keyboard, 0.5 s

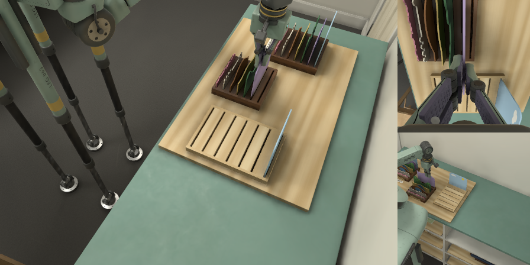R 175 612 669, 0 100 0, 90 -1 -44, 2. Base. Camera 794, 0 82 57, 100 0 0

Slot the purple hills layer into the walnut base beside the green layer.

> d3 f23 w14 x2
